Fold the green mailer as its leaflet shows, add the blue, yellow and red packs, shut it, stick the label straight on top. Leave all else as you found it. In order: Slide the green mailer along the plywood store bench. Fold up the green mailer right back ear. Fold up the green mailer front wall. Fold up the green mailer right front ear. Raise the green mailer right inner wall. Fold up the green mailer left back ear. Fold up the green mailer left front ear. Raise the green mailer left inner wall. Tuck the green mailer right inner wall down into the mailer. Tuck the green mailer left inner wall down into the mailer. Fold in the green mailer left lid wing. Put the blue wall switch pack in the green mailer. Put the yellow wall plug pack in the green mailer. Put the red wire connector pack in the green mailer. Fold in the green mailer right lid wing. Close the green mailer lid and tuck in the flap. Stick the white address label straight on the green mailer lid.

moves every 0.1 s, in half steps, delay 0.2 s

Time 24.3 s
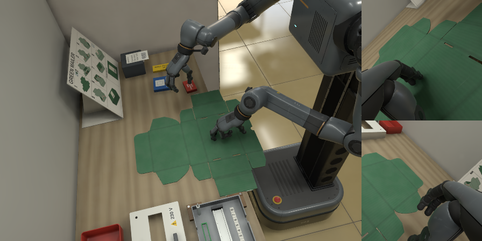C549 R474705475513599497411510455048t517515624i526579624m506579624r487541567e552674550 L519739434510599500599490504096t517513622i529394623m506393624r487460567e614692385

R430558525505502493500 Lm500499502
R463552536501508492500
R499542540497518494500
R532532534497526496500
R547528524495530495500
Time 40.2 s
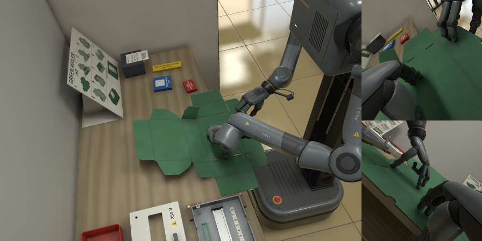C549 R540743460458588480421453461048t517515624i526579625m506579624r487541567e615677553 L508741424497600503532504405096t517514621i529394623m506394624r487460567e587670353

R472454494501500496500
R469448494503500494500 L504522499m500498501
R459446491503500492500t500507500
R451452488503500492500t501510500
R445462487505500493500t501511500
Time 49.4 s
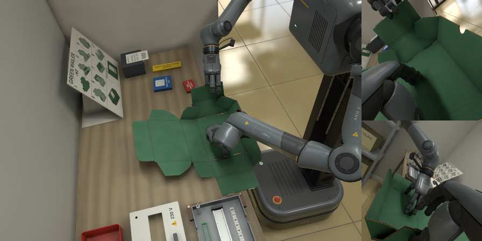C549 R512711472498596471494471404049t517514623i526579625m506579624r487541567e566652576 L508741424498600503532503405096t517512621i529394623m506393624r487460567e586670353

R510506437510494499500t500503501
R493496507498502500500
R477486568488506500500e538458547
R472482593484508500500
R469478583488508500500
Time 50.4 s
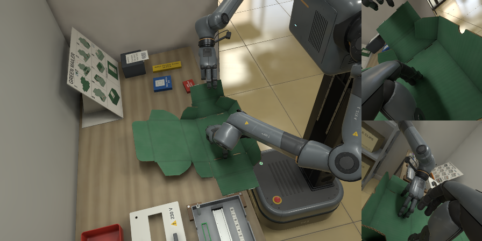C549 R508702474498597474495474404046t517516624i527579625m506579624r487541567e563648577 L508741424498600503532503405096t517512622i529394623m506393624r487460567e586670353

R498544419524488501500
R497562433518490500500 Lm500506502
R496562451512494500500
R497538475506498501500 Lt500497500m500506501
hold
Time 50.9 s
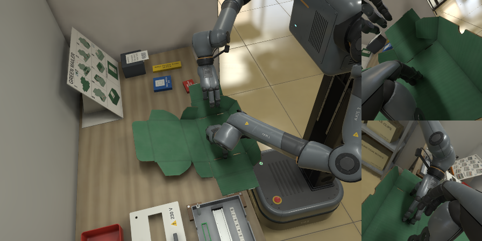C549 R507710455501600496506496400048t517515623i527579625m506579624r487541567e544660559 L508740423497600503532504405096t517511622i529394623m506393625r487460567e587670353

hold
hold
hold
Lt500496501
R496500499
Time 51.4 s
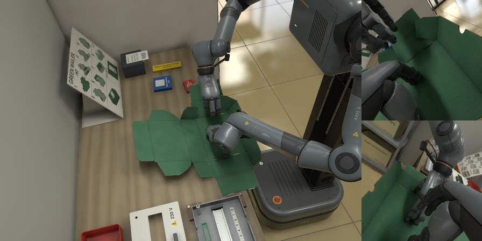C549 R507715452500600499507499400048t517514624i527579625m506579624r487541567e543662555 L508740424498600503532503405096t517512621i529394623m506393625r487460567e586670353

hold
hold
R496502499 Lm500506501
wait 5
R498542500 Lt500489504i500502501m500507502
R498586502 L506518497499500496500t500483503i499507501m500510501
R500602502 L504494497t500481502i499511501m500513500
R498596502 L503464496499498496500t500484501i499512500
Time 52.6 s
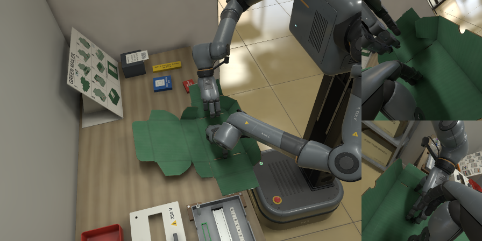C549 R507721452500600499507499400048t517514624i527579625m506579624r487541567e543663555 L508741424498600502532503405096t517511622i529395624m506393624r487460567e586670353

R500572500 L495442491500490498500t500489500i499512500m500511500
R500544498 L500434486500484498500t500490500i499512500m500510500
R502532500m500501500 L502446466499476496500t500495500i499512500m500512500
R502530500 L502462454499468494500t500496500i500505500m500510500
R502524502 L503476448501464494500t500497500i500504500m500505500
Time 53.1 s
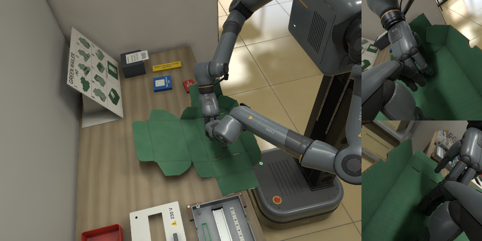C549 R507739452501600498507498400048t517514624i527579625m506579624r487541567e546670550 L508730421500600502539501408063t517491624i527413625m506411624r487460567e588667349

Rt500502500 L501482446501462494500t500494500i500503500r500500499
L499486445499462492500t501480497i499511499m500508498r500500497
L499488445499462492500t500500499i500501500m500501500r500501500
Rt500504501 L497492447499464492500t500505500r500500501
L494494451499464494500
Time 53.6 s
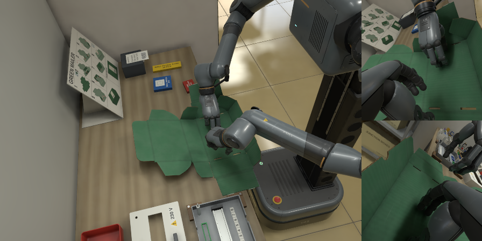C549 R507741451500600500507500400050t517512623i526579624m506579624r487541567e546670549 L510723408505600503567498426042t517481624i526423625m506422624r487459566e598663344

Rt500504501 L490498454499462494500
Ri500499500 L487500458499462492500
Rt500504500 L481504461501464492500
Rt500505500 L476508465501464492500
L472510468501464492500
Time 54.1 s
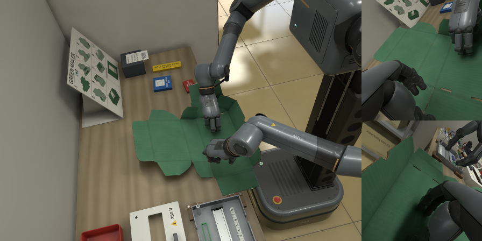C549 R507740452499600500507500400050t517513624i527579624m506579624r487541567e546670549 L508721393511599506590493457048t517485623i526422625m506421624r487460567e605662343

L467512472501464492500
L465514473501464492500
Rt500506500 L463516475501462492500
L463518477501462492500
L463522477501464492500
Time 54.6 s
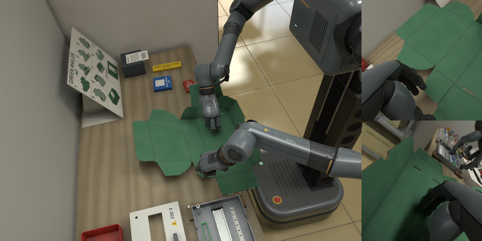C549 R507740452499600500507500400050t517513624i527579624m506579624r487541567e546670549 L501723385515598512598486489048t517486623i526421625m506421624r487460567e603666346

L464536481501466492500
Rt499506500 L467548488501470492500
L479556505501482496500
Rt499507501i500498501 L495554524
L509536538
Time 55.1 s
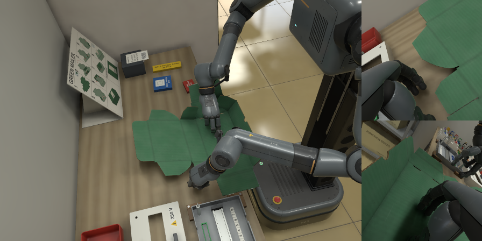C549 R507740452499600500507500400050t517513624i527579625m506579624r487541567e546670549 L493731381517597519596479518048t517486623i526421625m506421624r487460567e596673353

Rt499507500 L517514543
L510504530
L501502510
hold
Rt499507499i500499499
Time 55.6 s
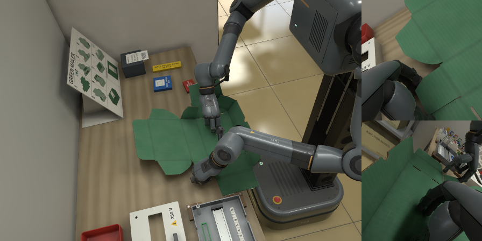C549 R507740452500600500507500400049t517514624i526579625m506579624r487541567e546670549 L495738389517597519596479521048t517486623i526421625m506421624r487460567e597677358

hold
Rt499508499
L496504499
L494504499
hold
Rt500508500
Ri500498500
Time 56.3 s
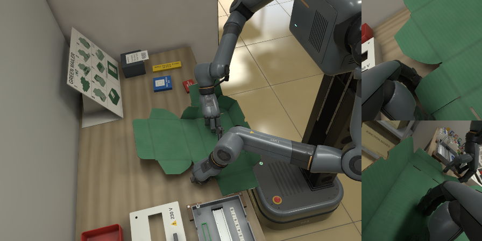C549 R507740452500600500507500400049t517514623i526579625m506579624r487541567e546670549 L495738389517597519596479521048t517486623i526421625m506421624r487460567e596678358

hold
L508492503
L525476509500500502500
Rm500500501 L538462515499500506500
Rt500509500 L542458522499500510500
L534460531498500512500
L525464542498500512500i500502500
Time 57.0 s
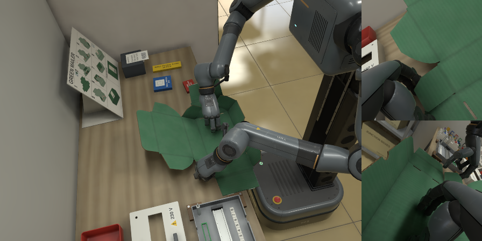C549 R507740452500600500507500400049t517514624i526579625m506579624r487541567e546670549 L500733391514597519596482521049t517486623i527420625m506421624r487460567e602677357

Ri500501500 L509474552496500512500
L492488558497502510500
L475498555499502506500e473520523
Ri500501500 L461510549e458518525
L456524543500500500500e456518529
